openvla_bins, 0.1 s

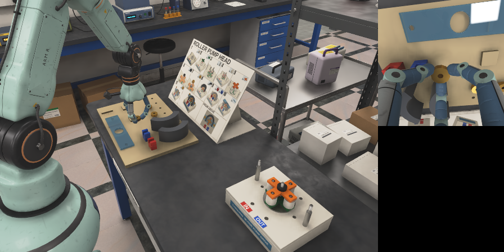R -200 -34 1098, 2 82 58, 14 -58 81, 23, tips 0 -20 146, 16 10 146, -16 10 146. Base. Camera 691, -3 -82 -58

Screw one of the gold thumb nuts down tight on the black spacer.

143 133 117 128 119 122 15 128 128 128 128 128 128 128 128 128 128 128 128
